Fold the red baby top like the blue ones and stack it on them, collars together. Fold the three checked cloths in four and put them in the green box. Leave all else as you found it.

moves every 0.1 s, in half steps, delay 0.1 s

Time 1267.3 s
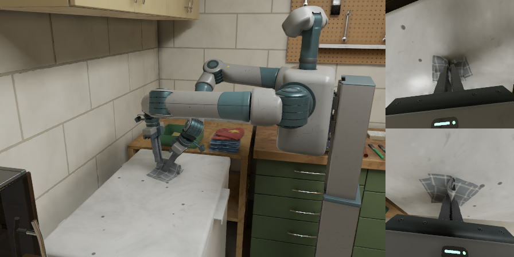C518 R469663597450585520463500407003e529552645 L461653601513599495536500593014e477565525

L500488498
L498482498
R502496500 L496474499
L494466501
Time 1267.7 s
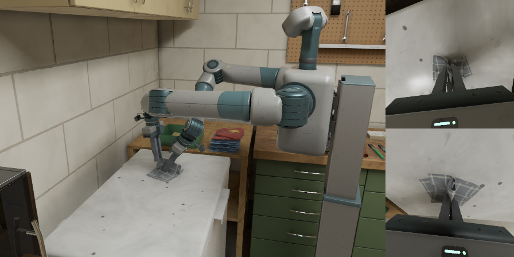C518 R469663597450585520463500407003e529552645 L461651601513599495536500593017e476564525

R502494500 L492458501
R502494500 L490454500500500500504
R502492500 L487456496
R502490500 L484458490500500502500
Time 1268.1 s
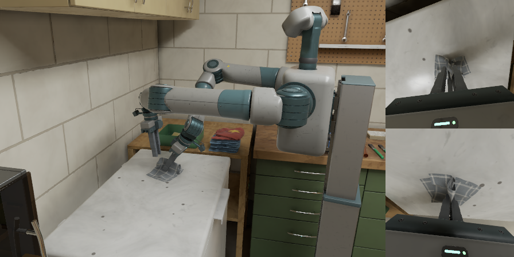C518 R469662597450584520463500407003e529552645 L459645601513599495536500593021e476561525

R504488499 L480460477501500504503
R504484497 L476462461501500506505
R504478497 L471464442501500506500
R502474498 L468466428501500506500
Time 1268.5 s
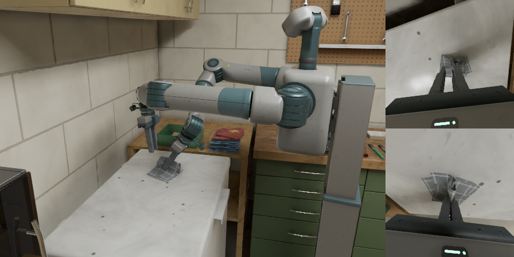C518 R469660597450585520463500407003e529550645 L455639597511599495536500593026e475556521

R500472500 L471468418501502506500
R500470500500502498500 L474472415503502506505
R502470500 L483476416503502506500
R502468500 L489480419503500506504e493478418
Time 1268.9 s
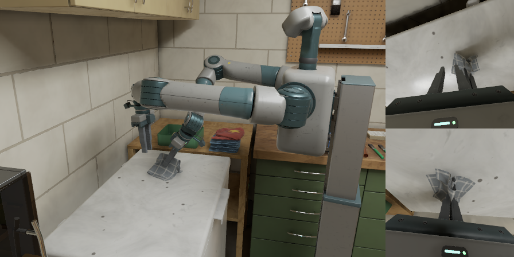C518 R469656597451585520463500407003e530547645 L450634583507600497537500593031e473552508

R504466501 L499484417501502506500e497482415
R503464504500498500500 L507484416503502508503e500478409
R505462505500498498500 L514488411503502508500e503488402
R503460508 L520488406504502510503
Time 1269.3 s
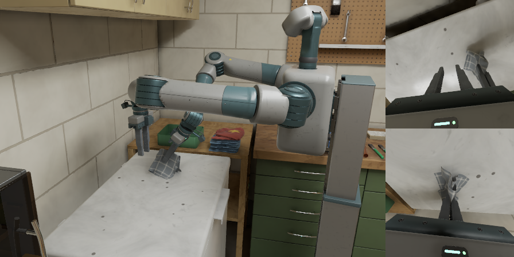C518 R469650597451585520463500407003e531543646 L449631569503600499538500593038e472548492

R503456508 L523488403503502508500
R503456508500498498500 L527488403503502508504
R504454510e514464510 L529490404503502508500
R504456512e514464510 L532492408503502508503
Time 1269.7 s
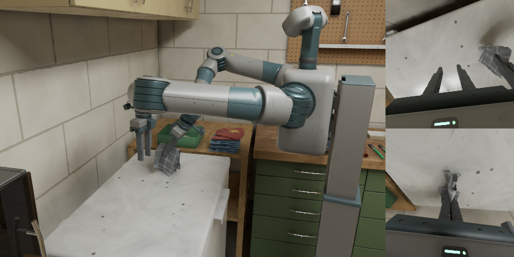C518 R469643598452586519464500407003e533537648 L452629553498600501539500592045e474546473

R504456514498500498500 L535492412501502508500
R506458515 L535494415501502508503
R505460517500500498500 L536494421501502508500
R505462519500498498500 L533496428503500508504
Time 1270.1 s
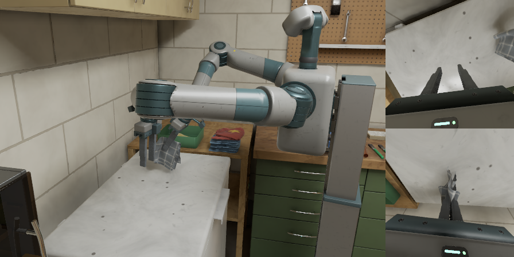C518 R470636600453586518464500407003e535531650 L458629538492600503540500592051e478545456

R506464523499498496500 L536498434503500508500
R507466529 L537498438503500508503
R508466537499496496500 L539498441503500508500
R509468547 L540498443503500508504e537502440
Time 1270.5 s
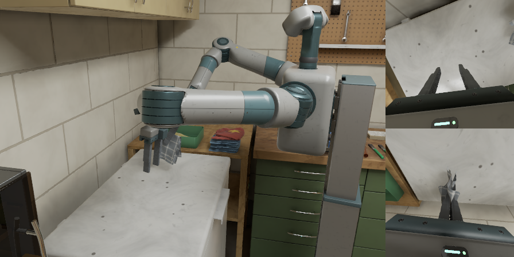C518 R470630604454587518465500406003e539526653 L463628526487599505540500592058e484547441

R511468555498496498500 L542498445503500506500e539502439
R514470563498498498500 L542496447501500508503e539508439
R513470569497498496500 L545498450501500506500e538514443
R513470573499496496500 L545498454503500508503
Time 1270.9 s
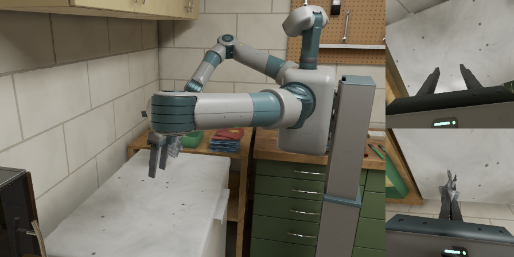C518 R472625613455588516467500406003e545523661 L470628517483598507540500592065e491548430

R513474571 L544498459503500506500
R513476567500498498500e543488542 L541498463503500506500
R511480557500498498500e536490533 L534498472501500506500
R509484545e526492522 L527498482
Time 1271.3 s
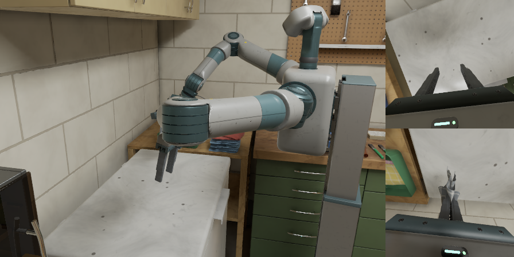C518 R473621625456589515469500405003e553520669 L476628509479597509540500592068e498550421

R506492527 L519498489
hold
hold
hold
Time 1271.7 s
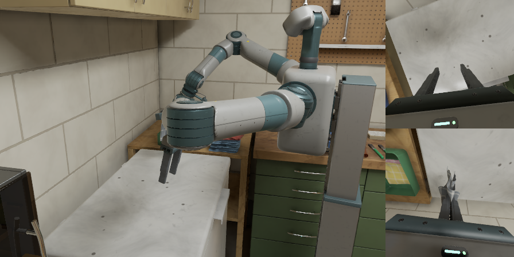C518 R474620630457589514469500405003e557519672 L479628507478597509540500592068e501551417

hold
hold
hold
L503498504
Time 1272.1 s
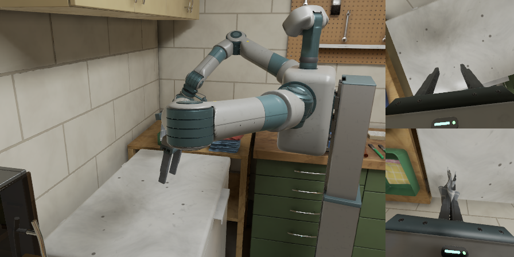C518 R474620630457589514469500405003e557519672 L479628507478597509540500592068e501551417

R503496504
hold
hold
R504498501
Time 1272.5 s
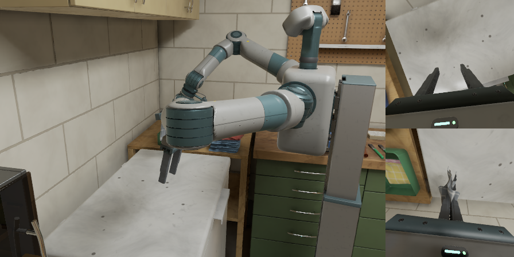C518 R474620630457589514469500405003e557519672 L479628508478597509540500592068e501551418

hold
hold
hold
hold
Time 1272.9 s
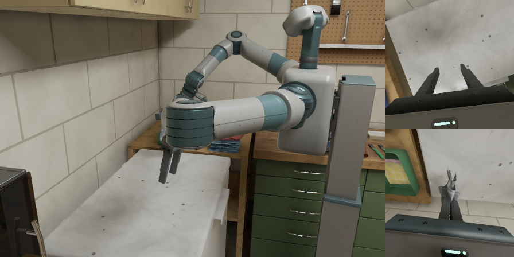C518 R474620630457589514469500405003e557519672 L479628508478597509540500592068e501551418

hold
hold
hold
R504498515
R505496532500500498500
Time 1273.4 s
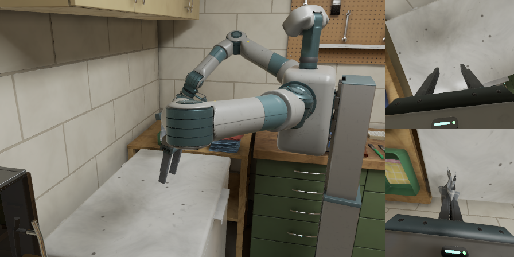C518 R474620630457589514469500405003e557519672 L479628508478597509540500592068e501551418

R507496556e529528540
R508494576499500496500e539536553
R511496593499502496500e547536557
R509494606497502494500e550520549
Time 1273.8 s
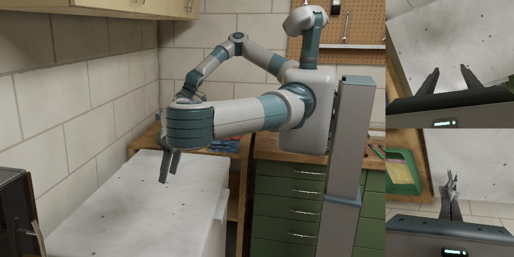C518 R475619637458590514469501405003e562522678 L479628508478597509540500592068e501551418

R510494612499502494500
R508492612499502494500 L504498499
R510494612
R510496614499502494500
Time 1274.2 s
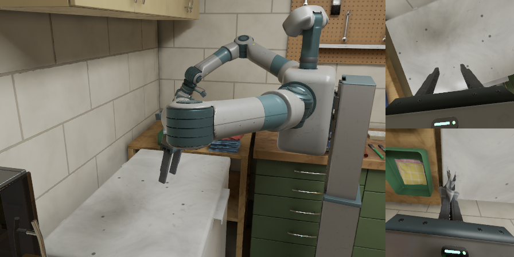C518 R476619656461591514468501405003e571525686 L479628508478597509540500592068e501551418

R510498616
R508496616501502494500
R506498616505504493500
R505498619507506493500e511534517
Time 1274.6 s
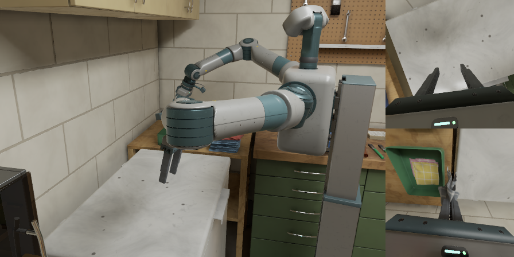C518 R477618675464592513468501405003e578529692 L479628508478597509540500592068e501551418

R505498621509508493500
R505498621509508493500
R505498621509508493500
R506498618511508492500
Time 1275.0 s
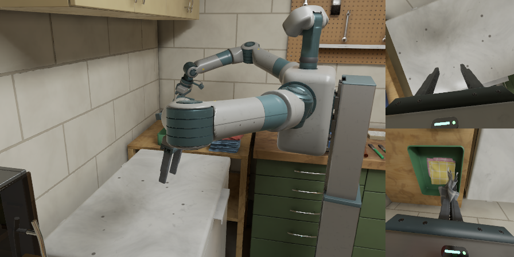C518 R477618695469593518464506407003e580533694 L479628508478597509540500592068e501551418

R506498614511508492500 L502498500
R507498610511508492500
R507498608511506494500
R509498606514506496500
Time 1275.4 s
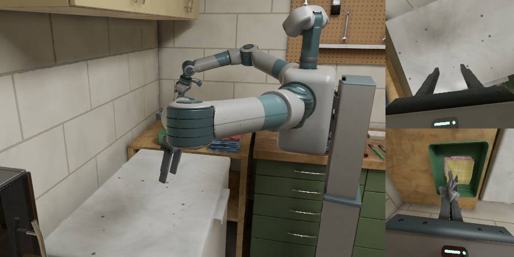C518 R478619715475594524461513409003e579537694 L479628508478597509540501592068e501551418

R512502603514504496500e474516492
R514506601515504496500
R515508597515504496500
R514514591515504496500
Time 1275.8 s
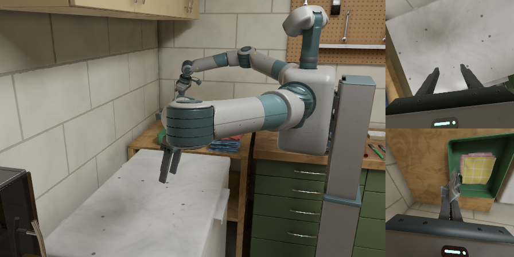C518 R479619733479593531459520411003e576539693 L479628508478597509540501592068e501551418

R512516577515504496500
R510518563515504496500
R509528547515502496500
R508540537514502496500
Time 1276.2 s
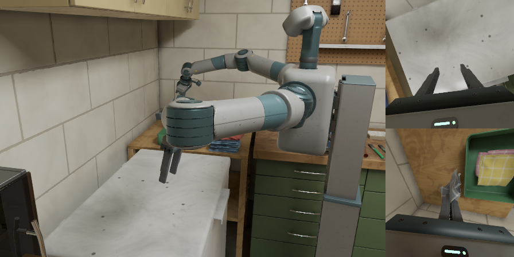C518 R481622747482590539458529414003e572543692 L479628508478597509540501592068e501551418

R507556529512500498500e483552497
R505562521512500498500e481556497
R504558512512500498500
R502546502512500498500
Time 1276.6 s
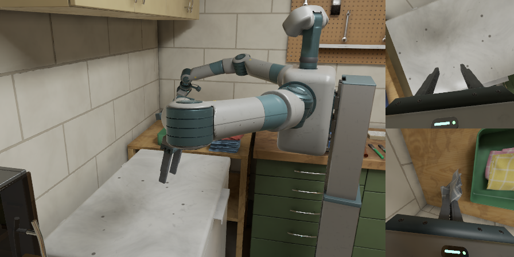C518 R482631753484588545458536416003e570550692 L479628508478597509540500592068e501551418

R501532484512498498500
R501524467512496496500
R500518451512496496500
R499514443512498496500e495508497
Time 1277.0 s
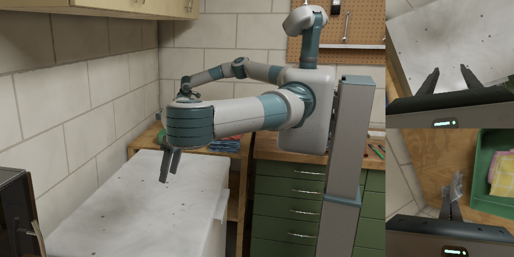C518 R482638751485585551459542419003e569553692 L479628508478597509540501592068e501551418

R497512442512498496500
R497512444510498496500
R498512446509496494500
R500512449507494495500
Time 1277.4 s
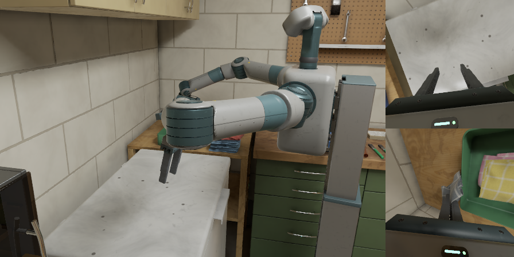C518 R481640742486581556462548421003e569553691 L479628508478597509540501592068e501551418

R500510451507494495500
R501508453508494497500e487512494
R501508455508496497500e491520495
R502508459506496497500e495518497
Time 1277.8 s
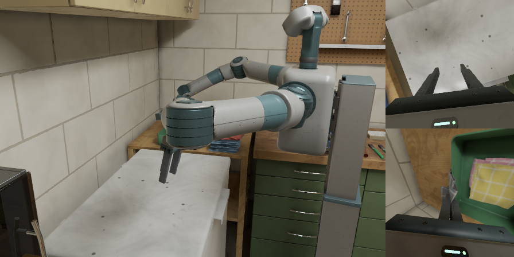C518 R481642734487579560466553422003e567552690 L479628508478597509540501592068e501551418

R501504467e491516495
R500500476504498499500e489508494
R502500486e489504494
R503500491502498500500
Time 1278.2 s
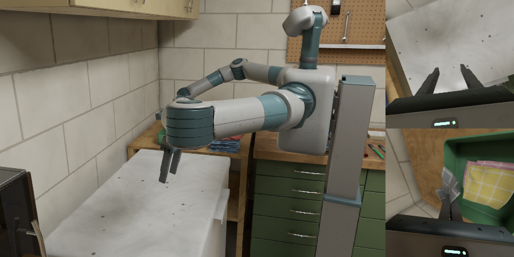C518 R480644728487577562468556423003e567555690 L479628508478597509540501592068e501551418

hold
hold
hold
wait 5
R501500492502500500500
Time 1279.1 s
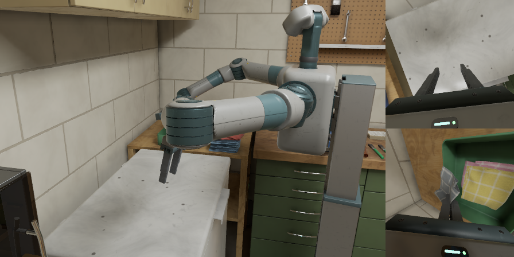C518 R480644727486577562468556424003e567554690 L479628508478597509540500592068e501551418

R500502486
R500506474504498499500
R499508468504498499500
R498512460506498499500
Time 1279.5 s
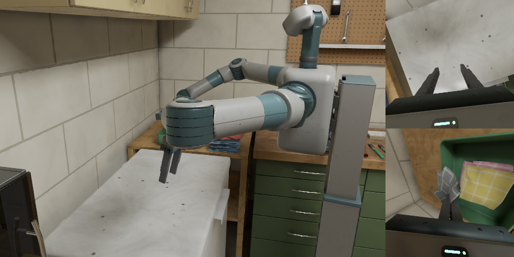C518 R480644724486576563469558424003e566554689 L479628508478597509540500592068e501551418

R497514456506498497500
R497516456506496497500
R497516456506496497500
R500516460506496497500
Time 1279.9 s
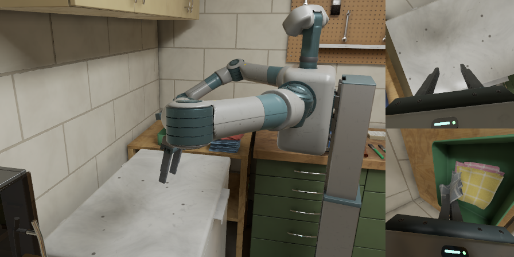C518 R479647717486574566471560426003e563555687 L479628508478597509540500592068e501551418

R498516462
R498518462502498498500
R498520464502498498500
R499520468502498498500
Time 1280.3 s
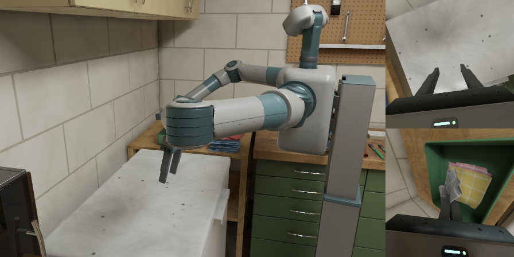C518 R478650710486573567473562427003e559557685 L479628508478597509540500592068e501551418

R499518470502498498500
R499514478502498498500
R499510484
hold
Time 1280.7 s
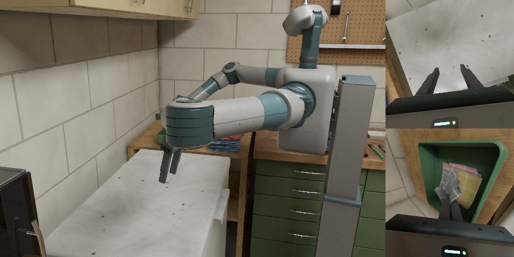C518 R478654705486572568475564427003e556559682 L479628508478597509540500592068e501551418

R501502496
hold
hold
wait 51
R502498500500500500506
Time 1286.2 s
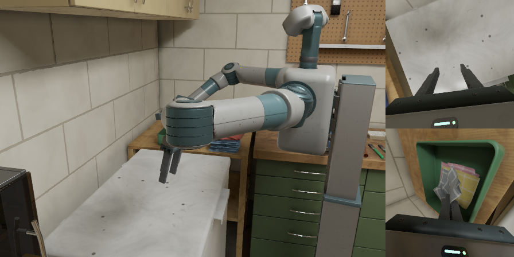C518 R478654705486572568475564427003e556560682 L479628508478597509540500592068e501551418

hold
hold
R502496500500500500497
hold
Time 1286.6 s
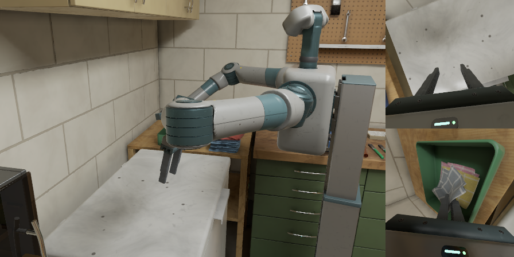C518 R477654705486572568475564427008e555560681 L479628508478597509540500592068e501551418

R504496499500500500506
R504498499
hold
R502498502500500500497
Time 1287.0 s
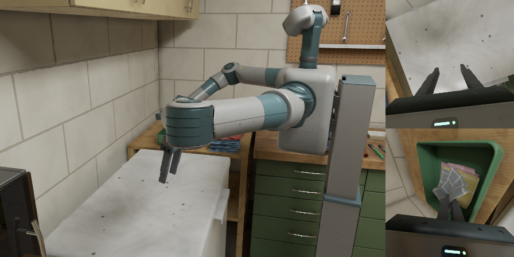C518 R478654704487572568475564427008e555559681 L479628508478597509540500592068e501551418

hold
R502498500500500500506
hold
hold
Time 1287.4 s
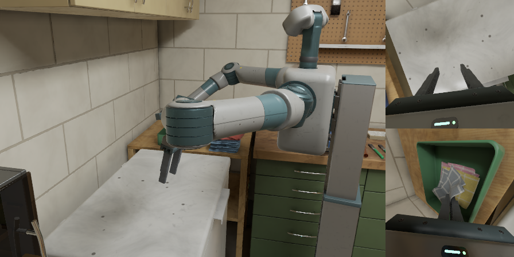C518 R478654704487572568476564427008e555560681 L479628508478597509540500592068e501551418

R502498500500500502497
hold
R502500502500500500506
hold
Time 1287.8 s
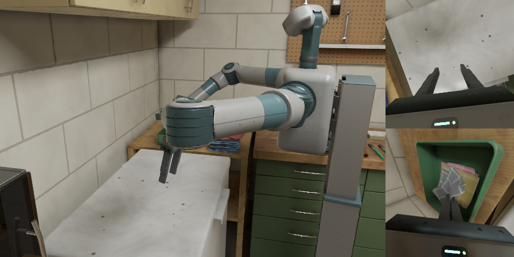C518 R477654704486572568475564427003e555560681 L479628508478597509540500592068e501551418

hold
R504498499500500500497
hold
R504496499500500502506
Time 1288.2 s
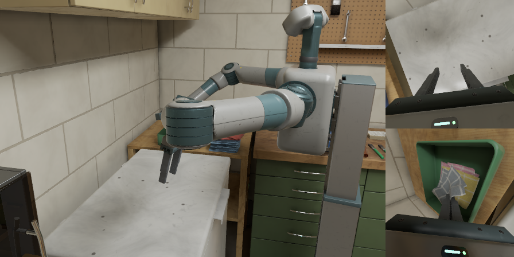C518 R478654704487572568476564427003e555560681 L479628508478597509540500592068e501551418

R502498502
hold
R502498500500500500497
R502498500
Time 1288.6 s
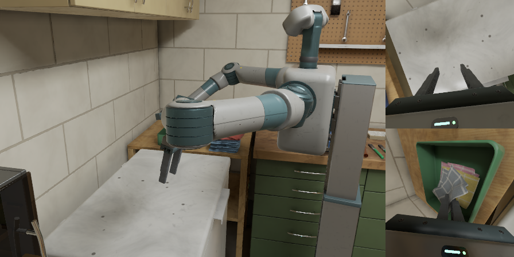C518 R478654705486572568475564427008e556560682 L479628508478597509540500592068e501551418

R502498500500500500506
hold
R502498500500500500497
hold
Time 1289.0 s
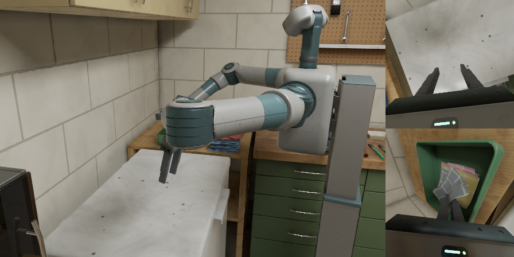C518 R477654704486572568475564427005e555560681 L479628508478597509540500592068e501551418

R502498500500500500506
hold
hold
R504498501500500500497
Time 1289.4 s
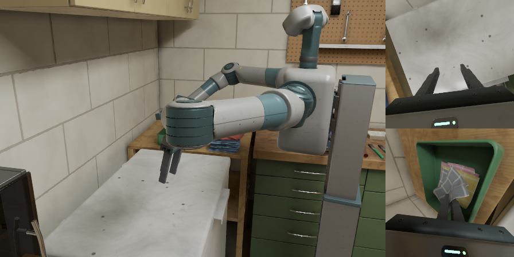C518 R477654704486572568475564427008e555560681 L479628508478597509540500592068e501551418

hold
hold
R502498500500500500506
hold
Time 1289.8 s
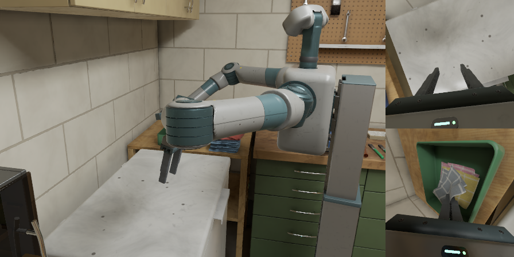C518 R478654704486572568475564427004e555560681 L479628508478597509540500592068e501551418

hold
R502498500500500500497
hold
R502498502500500500510
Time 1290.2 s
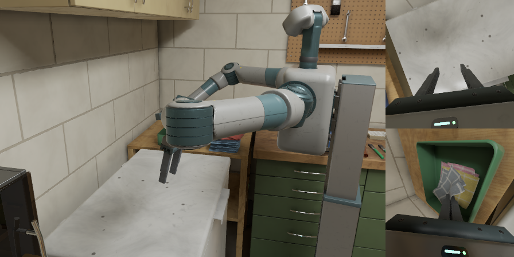C518 R477654704487572568475564427003e555560681 L479628508478597509540500592068e501551418

R504498499
R504496497500500500504
R503494493
R503492491
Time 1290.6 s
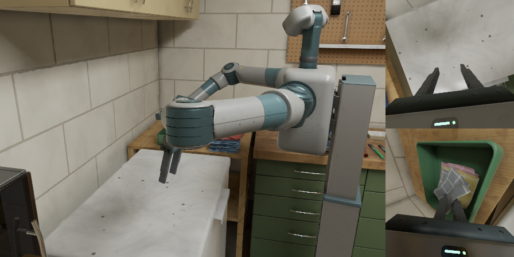C518 R478654704487572568476564427017e555560681 L479628508478597509540500592068e501551418

R504488485
R505482481
R504478477
R506476475498500502500
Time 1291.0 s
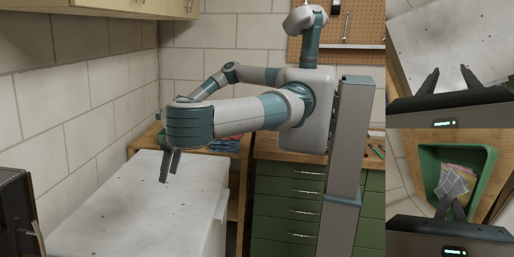C518 R478652702487572568476564427017e555558681 L479628508478597509540500592068e501551418

R508476474496500501500
R508474474494498501500
R508470474492498501500
R508468474492498501506
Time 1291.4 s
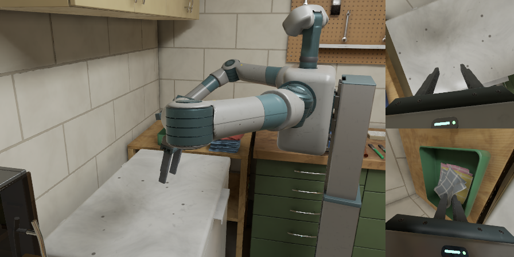C518 R479648697486573566476562426017e556555682 L479628508478597509540500592068e501551418

R508466474490500502500
R508466474486500502504
R508462474484500501500
R508460474482500501505
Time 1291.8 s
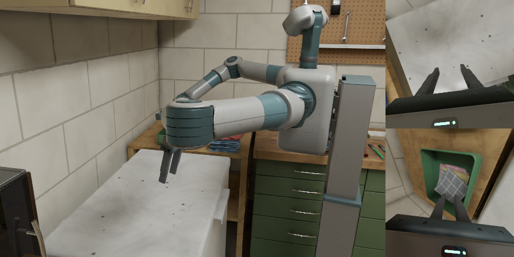C518 R479643693484577562475557422027e558551683 L479628508478597509540500592068e501551418

R510460472482500501500
R510458472482500501505
R512460472480498501500
R511460470478496499506
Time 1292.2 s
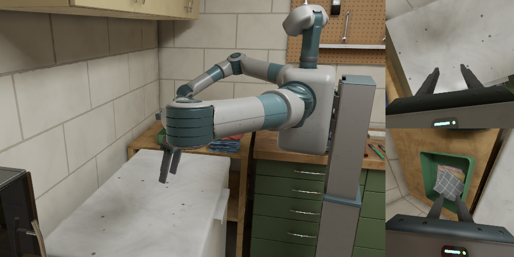C518 R481636688484583553475549416037e562547686 L479628508478597509540500592068e501551418

R516460471476496500500
R517462469476498500505
R518464471478498499500
R518466471482498499500
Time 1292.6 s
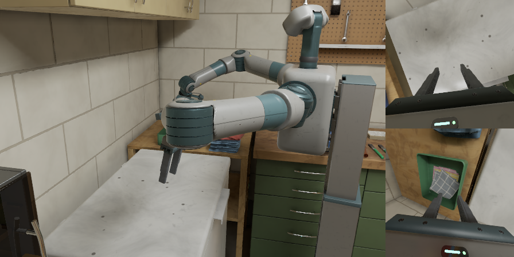C518 R483629683483590541477537410048e567543689 L479628508478597509540500592068e501551418

R515472477484498501500
R513478482488498500500
hold
R505494495496500501503
